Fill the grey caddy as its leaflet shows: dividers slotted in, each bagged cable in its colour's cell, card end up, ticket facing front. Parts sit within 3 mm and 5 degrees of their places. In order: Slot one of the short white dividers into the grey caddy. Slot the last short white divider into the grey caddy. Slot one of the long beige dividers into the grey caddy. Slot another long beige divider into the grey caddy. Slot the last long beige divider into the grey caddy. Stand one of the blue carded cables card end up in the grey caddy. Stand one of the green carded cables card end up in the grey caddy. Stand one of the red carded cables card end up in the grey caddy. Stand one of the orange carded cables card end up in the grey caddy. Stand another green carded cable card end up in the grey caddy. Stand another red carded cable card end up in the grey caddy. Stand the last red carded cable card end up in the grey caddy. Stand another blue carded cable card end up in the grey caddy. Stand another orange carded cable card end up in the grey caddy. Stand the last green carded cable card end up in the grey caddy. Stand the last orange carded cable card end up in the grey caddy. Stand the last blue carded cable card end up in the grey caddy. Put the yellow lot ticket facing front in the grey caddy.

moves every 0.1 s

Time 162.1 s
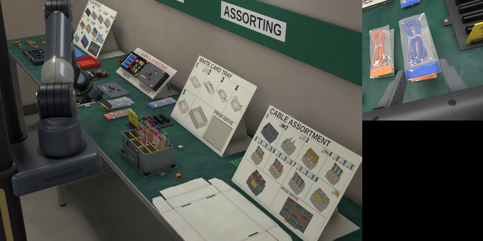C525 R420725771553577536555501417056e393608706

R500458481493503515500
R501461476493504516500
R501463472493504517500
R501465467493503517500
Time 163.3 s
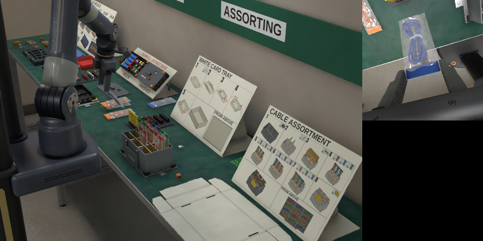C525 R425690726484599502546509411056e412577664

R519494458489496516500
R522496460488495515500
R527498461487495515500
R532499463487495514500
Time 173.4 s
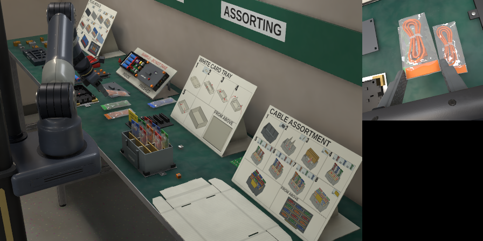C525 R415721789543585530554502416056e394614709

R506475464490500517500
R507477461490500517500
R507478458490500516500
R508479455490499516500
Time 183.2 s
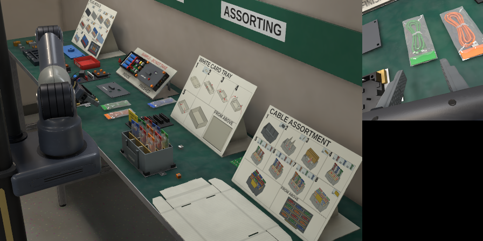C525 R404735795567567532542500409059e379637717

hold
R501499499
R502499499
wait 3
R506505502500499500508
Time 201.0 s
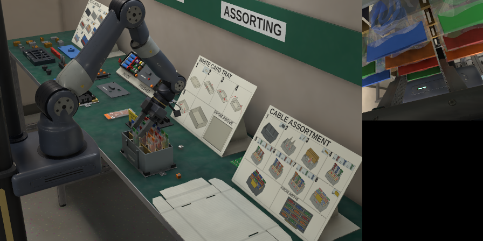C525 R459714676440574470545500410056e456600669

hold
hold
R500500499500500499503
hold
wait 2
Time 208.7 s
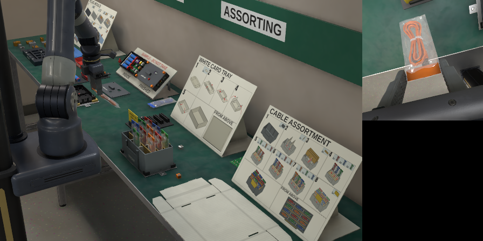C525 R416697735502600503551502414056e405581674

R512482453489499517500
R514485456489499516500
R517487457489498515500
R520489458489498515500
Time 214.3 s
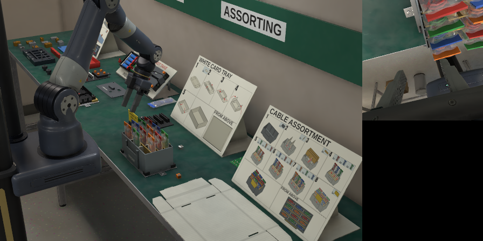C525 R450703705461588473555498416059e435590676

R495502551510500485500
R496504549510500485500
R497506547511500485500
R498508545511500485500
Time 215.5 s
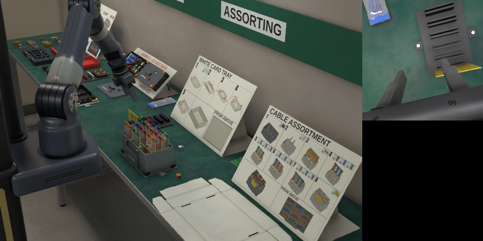C525 R449718767530594518554499416059e417601698

R506520540511500485500
R508520540510500485500
R510520540510500485500
R514520541511500484500
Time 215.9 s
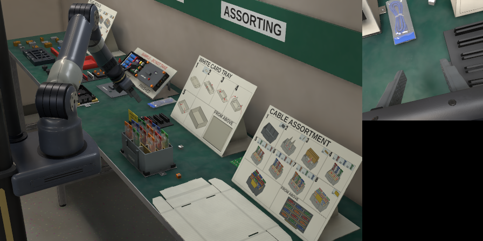C525 R452727786550581531554499416059e414615709

R517520541511500484500
R518519534509500487500
R518517522507500491500
R513511511504499495500
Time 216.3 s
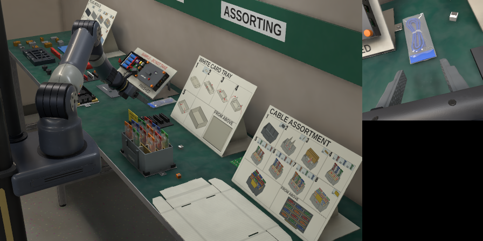C525 R459734798561569539554500416059e413632718

R507505503
hold
R501499499
hold
R503502501500500500508
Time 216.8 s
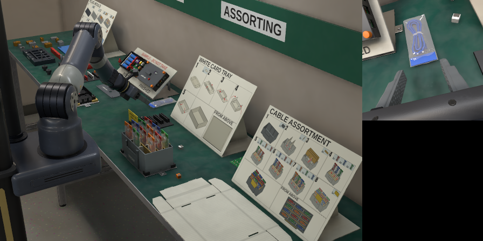C525 R460736799562567540554500416059e414634718

R509508504
R513512506
R513512507
R511511507
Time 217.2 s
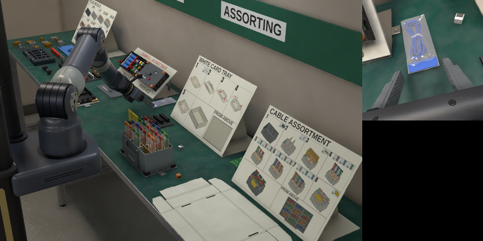C525 R464740802562567540554500416067e417641720

R511511506
R508507504
hold
hold
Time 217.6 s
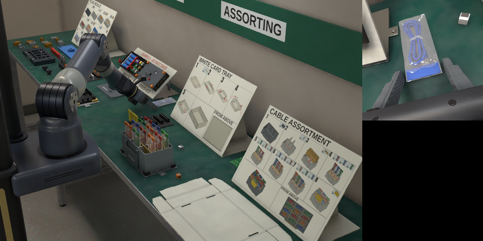C525 R468744804562567540555500416067e419646720

R500500499
hold
R500499499500500499487
hold
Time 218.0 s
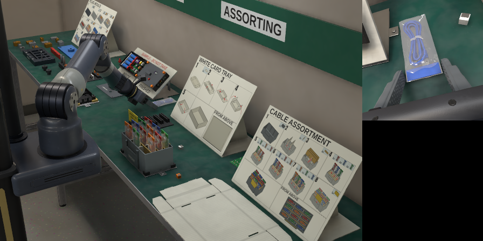C525 R468744804562567540554500416062e419646720

hold
R500500498500500500496
hold
hold
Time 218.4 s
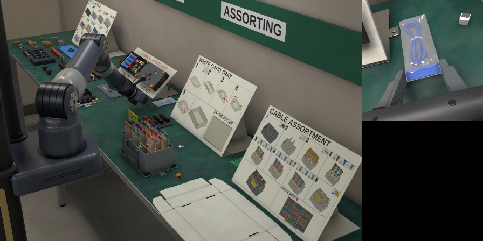C525 R468744804562567541555500416056e419646720

R500493499
R500485499
R499479498499500503500
R498478496497501506500
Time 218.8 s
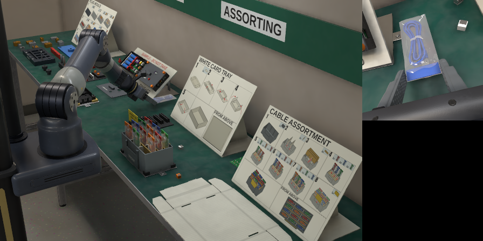C525 R468739804561568540555500416056e419641719

R498475493495501509500
R497472489494500511500
R497468482493500513500
R495466477492500515500
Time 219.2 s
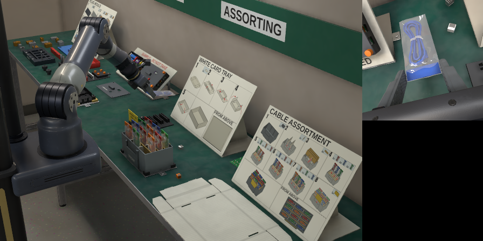C525 R467727799550580533554501416056e421628715

R493466472491499517500
R493468468491499517500
R493471464491499516500
R492472461491498516500
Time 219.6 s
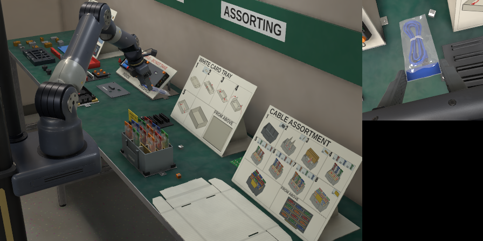C525 R464712784525594522555504416056e425613705

R492473458491498517500
R491474456491498517500
R491475453491498516500
R491474450491498516500
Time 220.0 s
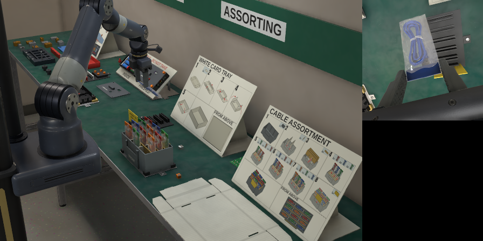C525 R460703768504599512556508418056e428601694

R492475449490498515500
R492477448490498515500
R492479447491498514500
R493478445491498513500
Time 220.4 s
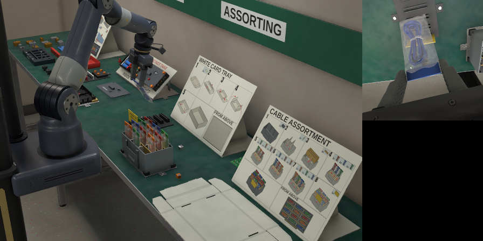C525 R456691743479598497557510418056e430593683

R494479446491499512500
R494481447491499511500
R495481446492499510500
R495482445492500509500
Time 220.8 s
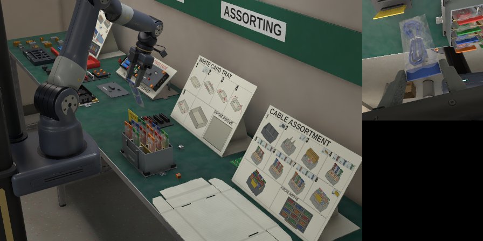C525 R453683721464592487557510418056e430586673

R496482444492500509500
R497483445492500508500
R498485446493501507500
R499485444493501506500
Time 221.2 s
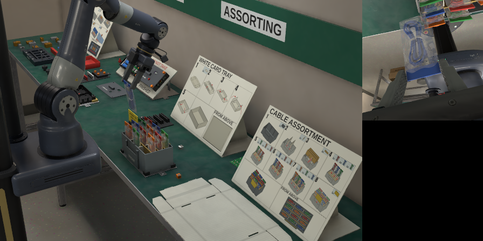C525 R451676698453586479555509417056e429580662

R501485444493502506500
R502487446493502505500
R504489446493502505500
R508490446493503504500
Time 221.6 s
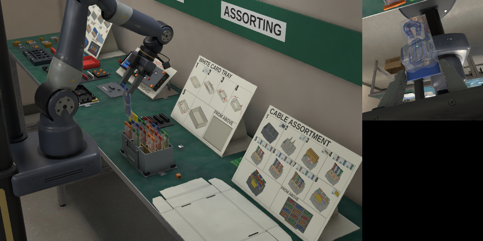C525 R452671675445579474551507414056e426577652

R514494448493503503500
R519500455493503503500
R525511471494503503500
R528523487495502502500
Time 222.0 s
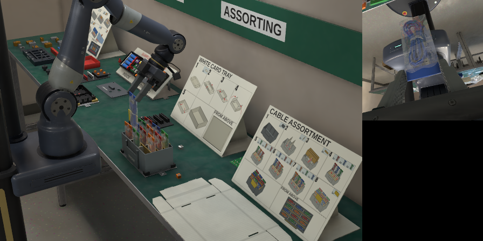C525 R461673659440574471546503411056e432578648

R525534501496502501500
R519540508
R511537507
R504527502
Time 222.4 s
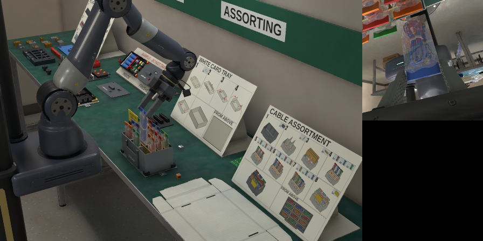C525 R468689662439573469545500411056e447587654

R500515500
hold
hold
R500499499
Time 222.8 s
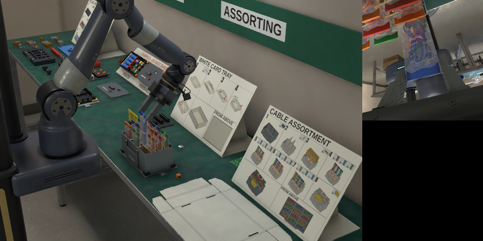C525 R468691662439573470545500411056e449588655

R500500499
R499504498500500499500
R499509497
R499513498501500499500
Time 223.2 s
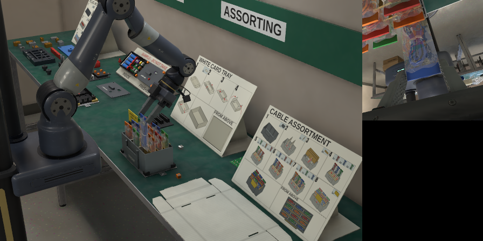C525 R468694661440574470545500411056e450589655

R500518498
R500523498501500500500
R500527498502500501500
R500527499
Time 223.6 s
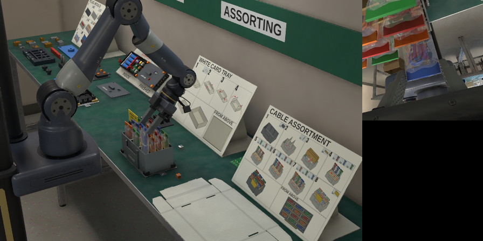C525 R468705661439574471545502411056e455593657

R500524499
R500520499
R500516499
R499511500
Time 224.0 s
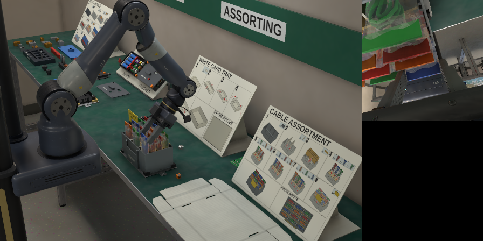C525 R468713661439574471545502411056e460599659

R499506500
R499503499
hold
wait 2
R500499500500500500510
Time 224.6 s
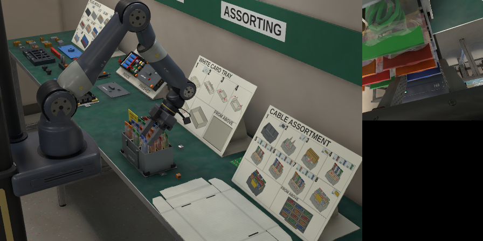C525 R468715661440574471545502411056e461600659

R500499500500500500503
hold
hold
R499494499
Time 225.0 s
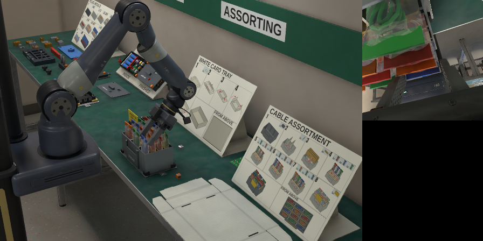C525 R468714661440574471545502411059e461600659

R499485499
R499479500
R499478501500500499500
R497484508501500498500
